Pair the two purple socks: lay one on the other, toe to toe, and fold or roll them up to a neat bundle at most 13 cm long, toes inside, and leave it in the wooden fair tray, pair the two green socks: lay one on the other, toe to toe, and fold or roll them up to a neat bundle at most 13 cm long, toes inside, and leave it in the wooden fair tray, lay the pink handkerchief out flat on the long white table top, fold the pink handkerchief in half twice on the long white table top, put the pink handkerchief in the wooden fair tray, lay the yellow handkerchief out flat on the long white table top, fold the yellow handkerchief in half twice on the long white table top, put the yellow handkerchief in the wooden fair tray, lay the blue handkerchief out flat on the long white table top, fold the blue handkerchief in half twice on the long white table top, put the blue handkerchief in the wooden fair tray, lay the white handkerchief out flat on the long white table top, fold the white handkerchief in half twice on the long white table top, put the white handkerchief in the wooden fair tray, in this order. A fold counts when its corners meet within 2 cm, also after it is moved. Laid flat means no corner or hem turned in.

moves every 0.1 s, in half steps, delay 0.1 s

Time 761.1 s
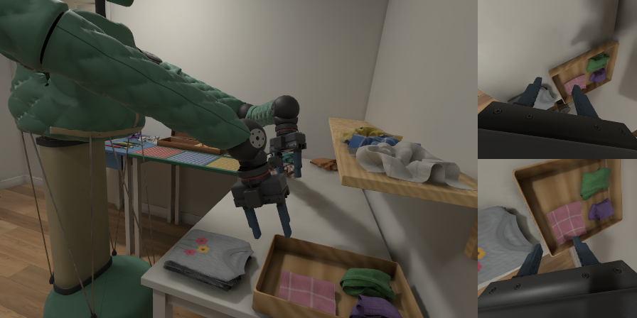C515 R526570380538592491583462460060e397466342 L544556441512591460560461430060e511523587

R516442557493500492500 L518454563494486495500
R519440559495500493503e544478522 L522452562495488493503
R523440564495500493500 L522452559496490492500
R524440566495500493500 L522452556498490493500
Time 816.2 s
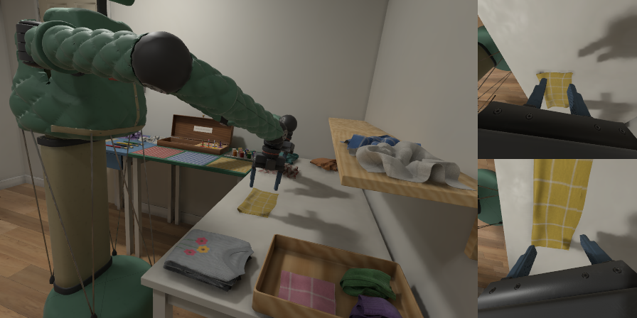C515 R531585483492600500599508513086e458486393 L550580540481593469583498444041e480534657

R501502518501470496500e516506525 L486492524492508491500
R501504518499470494506 L484492523492506491500
R500502516499470494500 L485494521493506492500
R500502513501470496500 L484494520493506492500
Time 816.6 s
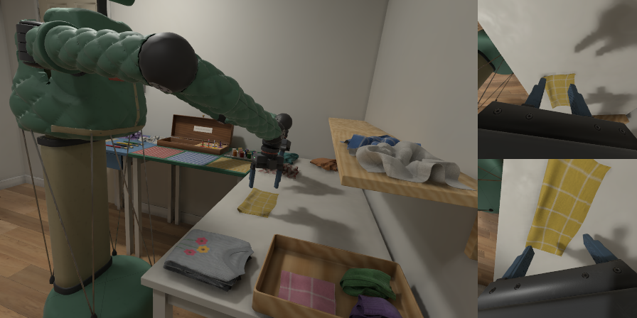C515 R532586488495600499594505535097e460485396 L547579545485592465579490440044e475532664

R500504513501470498500 L481496521492506491500
R502506514501468498500 L474498523493506489500
R500508516501470498500 L470498525493506489500
R500510513501470498500 L467500525492508491500
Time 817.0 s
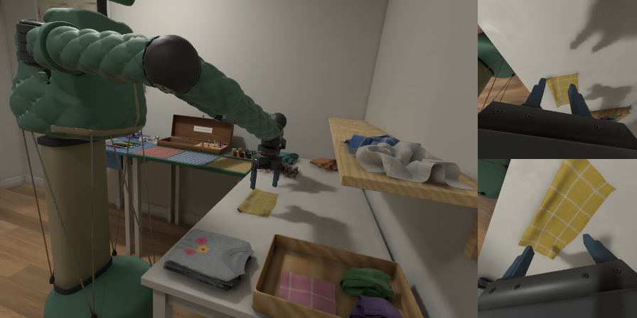C515 R533588491497600499584503555097e462486398 L543579550490591461575481437044e469529672

R498514512501470498500 L461500525492506491500
R498516512501470498503 L459502526492506491500
R500516513501470498500 L457502527493506489500
R501516511501470498500 L460502524493506489500
